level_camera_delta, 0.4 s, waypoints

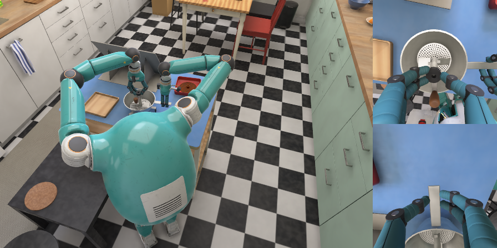R -86 944 970, -1 100 1, -13 1 -99, 17, tips 0 -18 145, 12 16 145, -12 17 146. L -238 886 990, 0 100 0, 98 0 -18, 19, tips 0 18 145, 12 -18 146, -12 -18 146. Base. Camera 1031, 2 76 65, 100 -3 0

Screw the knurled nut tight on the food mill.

R500500500500500500485t500512496i500489495m500493498 L499500499501612499485t500471485i500524490m500524490 B500500500
